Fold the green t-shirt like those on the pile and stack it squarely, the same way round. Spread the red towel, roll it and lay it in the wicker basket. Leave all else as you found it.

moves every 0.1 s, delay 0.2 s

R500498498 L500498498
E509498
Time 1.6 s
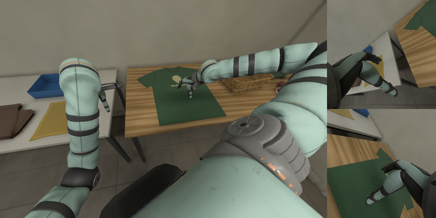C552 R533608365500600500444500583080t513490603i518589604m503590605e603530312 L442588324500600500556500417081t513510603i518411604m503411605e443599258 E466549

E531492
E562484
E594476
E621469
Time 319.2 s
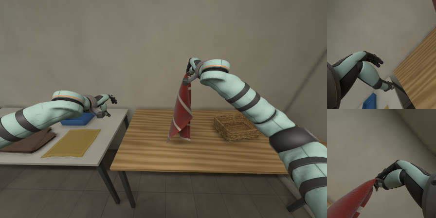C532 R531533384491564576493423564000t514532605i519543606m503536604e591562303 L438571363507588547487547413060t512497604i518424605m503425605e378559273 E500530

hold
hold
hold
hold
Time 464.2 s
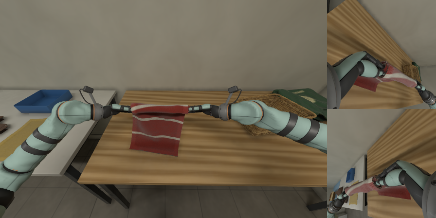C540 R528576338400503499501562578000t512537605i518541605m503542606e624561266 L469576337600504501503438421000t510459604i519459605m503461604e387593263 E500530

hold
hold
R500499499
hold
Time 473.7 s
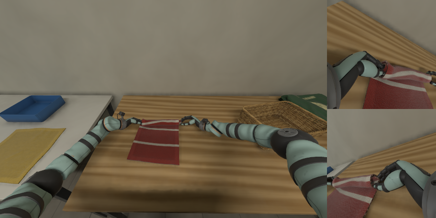C540 R531630370406534499501507600014t512527605i517554605m504553605e593572292 L468630368594534501516459410000t510459604i519459605m503461604e408602275 E500530

R511494498498502499500
R510491498496502497500
R509489497495502496500
R507487497495502497500
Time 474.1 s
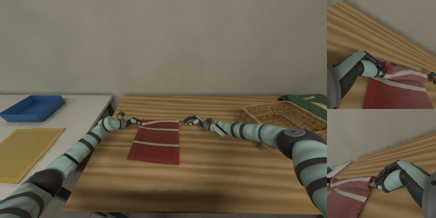C540 R537629370406535500503508600012t513528604i518552605m503552605e596569291 L468630368594534501516459410000t510459604i519459605m503461604e408602275 E500530

R505487497495502497500
R505487497495502497500
R505486497496502498500
R504486496496501498500
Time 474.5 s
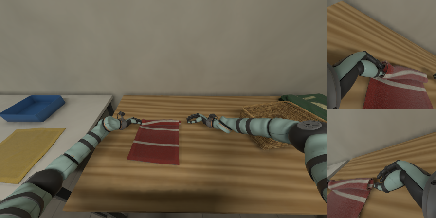C540 R540625369408539500507516599012t513527605i518552605m503552605e599561291 L468630368594534501516459410000t510459604i519459605m503461604e408602275 E500530

R503487496497501498500
R502488497497501498500
R502490498
R501493498499500499500
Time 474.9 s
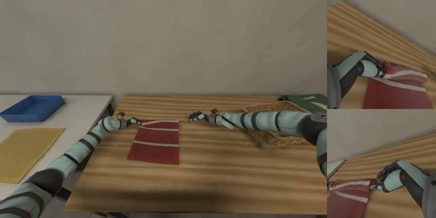C540 R542620368409542500510521597012t513527605i518552605m503552605e600553290 L468630368594534501516459410000t510459604i519459605m503461604e408602275 E500530

hold
hold
hold
Rt507503500i500508502m500503501
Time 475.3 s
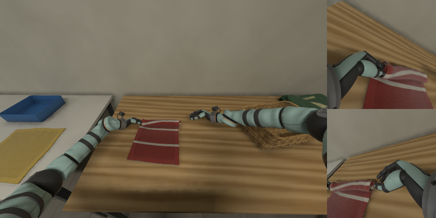C540 R543617368410544500511523597012t513527605i518552605m503552605e600550290 L468630368594534501516459410000t510459604i519459605m503461604e408602275 E500530

Rt528515495i502528500m500518504
Rt540530483i503553489m500544501
Rt534542470i504555478m500564486
Rt509546463i502534481m501555478
Rt493534472i501515488m501532480
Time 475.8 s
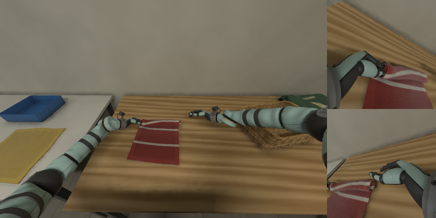C540 R543617368410544500511523597029t548546596i520593602m503583610e600550290 L468630368594534501516459410000t510459604i519459605m503461604e408602275 E500530

Rt490518485i500506494
Rt493507495i501506494m500505495
Rt496502499
R499497499499501501500
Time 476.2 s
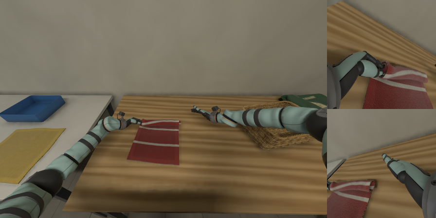C540 R543617368410544500511523597023t550586563i522617585m504627588e600550290 L468630368594534501516459410000t510459604i519459605m503461604e408602275 E500530

R498497499498502502500
R496496499497502504500
R494494500496504507500
R493492502494506510500
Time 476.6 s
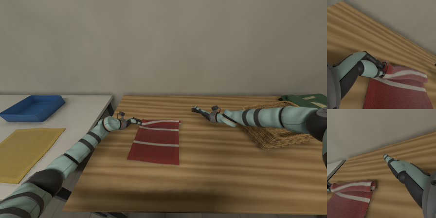C540 R542617368409542500512526596025t546587562i523621581m504628586e600550290 L468630368594534501516459410000t510459604i519459605m503461604e408602275 E500530

R492491502492507512500
R491490502491507513500
R490490502491507514500
R491491503490507514500
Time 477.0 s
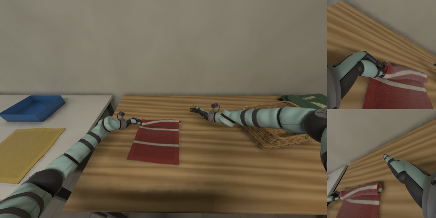C540 R539613370404527505515538591025t546587562i523621581m504628586e600550290 L468630368594534501516459410000t510459604i519459605m503461604e408602275 E500530

R492491503490507514500
R492490503491507514500
R492491502491507514500
R493491503491507514500
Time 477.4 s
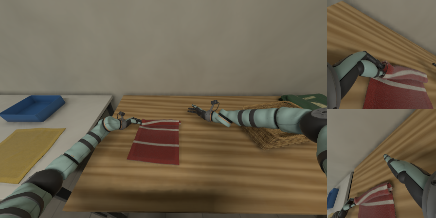C540 R535609372401507513515554583025t546587562i523621581m504628586e599551291 L468630368594534501516459410000t510459604i519459605m503461604e408602275 E500530

R494492503490506513500
R494492503490506513500
R494492503491507514500
R495492503491507514500
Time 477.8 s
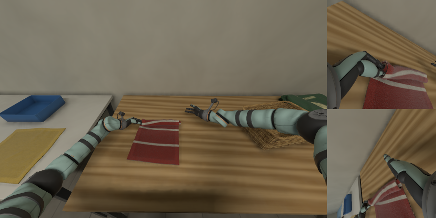C540 R532605374403489523510569572025t546587562i523621581m504628586e598553291 L468630368594534501516459410000t510459604i519459605m503461604e408602275 E500530

R496492503490506514500
R496493503490506514500
R495494503490506514500
R496494503490506514500
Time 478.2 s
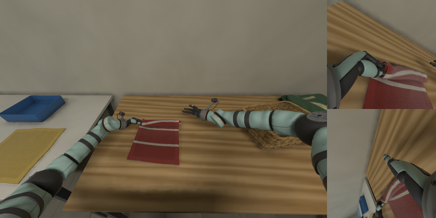C540 R530602376410473535500580560025t546587562i523621581m504628586e598555291 L468630368594534501516459410000t510459604i519459605m503461604e408602275 E500530

R497494503491506514500
R497494503491505514500
R497494503490505514500
R497495502490506514500
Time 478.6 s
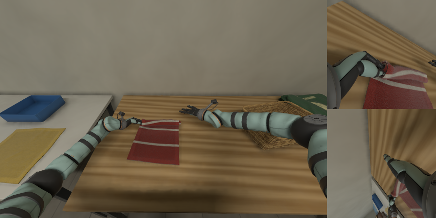C540 R529600379421461548487587548025t546587562i523621581m504628586e598558291 L468630368594534501516459410000t510459604i519459605m503461604e408602275 E500530

R497496502490506514500
R497496502490505514500
R498497502491505514500
R498497502491505514500
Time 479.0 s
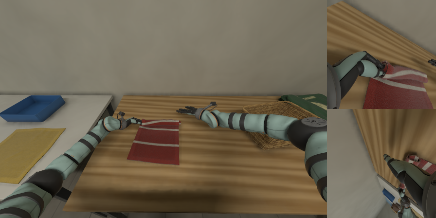C540 R528598381435454561471589536025t546587562i523621581m504628586e597560291 L468630368594534501516459410000t510459604i519459605m503461604e408602275 E500530

R498497502490505514500e495504502
R498498502490505514500
R498498502491505514500
R498499501491505514500
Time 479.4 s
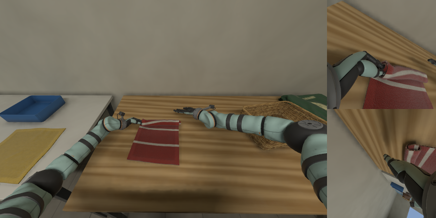C540 R528598383450452572454585525025t546587562i523621581m504628586e597563292 L468630368594534501516459410000t510459604i519459605m503461604e408602275 E500530

R498499501490505514500
R499499501490505514500
R499499501490505514500
R498500501491505514500
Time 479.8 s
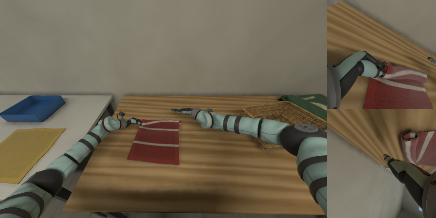C540 R528598385467455583438577517025t546587562i523621581m504628586e596566292 L468631368594534501516459410000t510459604i519459605m503461604e408602275 E500530

R498501501491505514500
R498501500491505514500
R498501500490505515500
R499502500490505515500
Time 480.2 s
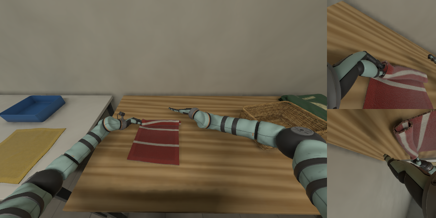C540 R528599387483462591424563512025t546587562i523621581m504628586e595570291 L468631368594534501516459410000t510459604i519459605m503461604e408602275 E500530

R499502500491505514500
R498502499491505514500e494505502
R498503499491505515500 Le504502502
R498503499491505515500
